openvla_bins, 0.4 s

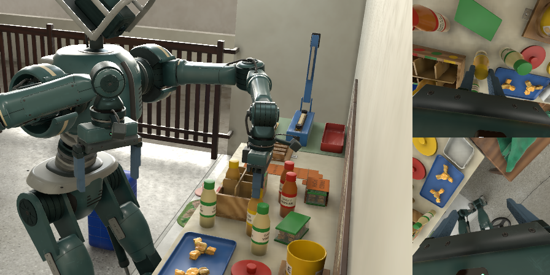R -201 84 1024, -6 94 34, -80 16 -58, 110. L 134 138 1298, -4 94 35, -29 32 -90, 28. Base. Camera 703, 5 -94 -35

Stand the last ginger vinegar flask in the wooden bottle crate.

128 128 128 128 128 128 255 129 104 119 128 128 128 52 128 128 128
